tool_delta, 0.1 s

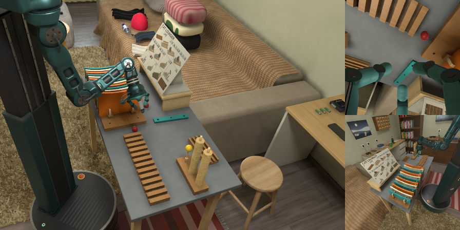R -46 1017 1191, 25 96 14, -33 -5 94, 39, tips 0 -28 152, 24 14 152, -24 14 153. Base. Camera 2014, 8 66 75, 99 -11 0

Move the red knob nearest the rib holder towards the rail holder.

R488501509500502500501t500500500i500500500m500500500 B533501540
